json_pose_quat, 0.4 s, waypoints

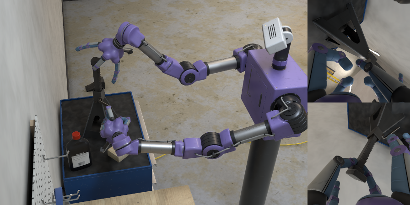R 856 -233 435, 59 -28 -75, 44 90 1, 17, tips 0 -19 179, 116 0 177, 3 17 178, -116 0 177. L 827 -101 194, 21 -96 -17, 98 22 0, 15, tips 0 0 179, 34 0 132, 0 -34 132, -34 0 132. Camera 840 1486 1508, -12 -78 -61, -99 16 0
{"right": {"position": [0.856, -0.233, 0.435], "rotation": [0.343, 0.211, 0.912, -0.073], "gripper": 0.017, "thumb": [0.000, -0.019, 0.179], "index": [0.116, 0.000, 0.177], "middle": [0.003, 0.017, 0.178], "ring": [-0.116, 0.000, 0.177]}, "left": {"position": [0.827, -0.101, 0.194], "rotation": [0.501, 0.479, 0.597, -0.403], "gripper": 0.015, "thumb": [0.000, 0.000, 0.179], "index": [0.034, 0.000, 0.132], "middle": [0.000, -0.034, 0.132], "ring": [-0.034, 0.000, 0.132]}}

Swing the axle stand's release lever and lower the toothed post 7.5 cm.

{"right": {"position": [0.854, -0.238, 0.433], "rotation": [0.342, 0.212, 0.912, -0.077], "gripper": 0.002, "thumb": [0.000, 0.006, 0.161], "middle": [0.001, -0.018, 0.152]}, "left": {"position": [0.827, -0.105, 0.194], "rotation": [0.501, 0.479, 0.598, -0.402], "thumb": [0.000, 0.000, 0.178]}}
